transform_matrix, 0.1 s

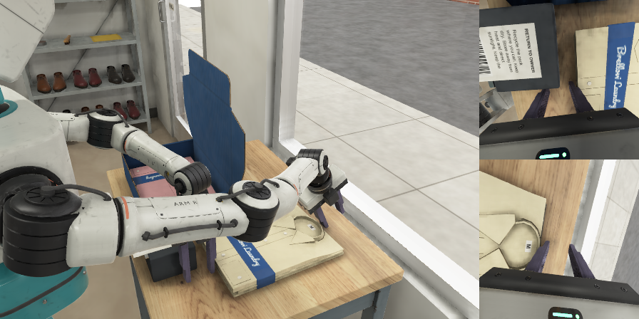R 753 -250 835, 49 0 -87, 84 -25 48, 50. L 368 -133 818, -1 0 -100, 96 -29 -1, 50. Base. Camera -54 -691 1513, 62 61 -49, 70 -71 0
right matrix: 0.220 0.842 0.493 0.753 0.968 -0.251 -0.002 -0.250 0.122 0.478 -0.870 0.835; gripper: 0.050
left matrix: 0.288 0.958 -0.006 0.368 0.958 -0.288 -0.001 -0.133 -0.003 -0.006 -1.000 0.818; gripper: 0.050
base: 0.000 0.000 0.000

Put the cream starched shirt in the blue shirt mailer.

right matrix: 0.232 0.881 0.412 0.734 0.964 -0.265 0.024 -0.244 0.130 0.391 -0.911 0.830
left matrix: 0.289 0.957 -0.003 0.374 0.957 -0.289 -0.018 -0.135 -0.018 0.002 -1.000 0.816
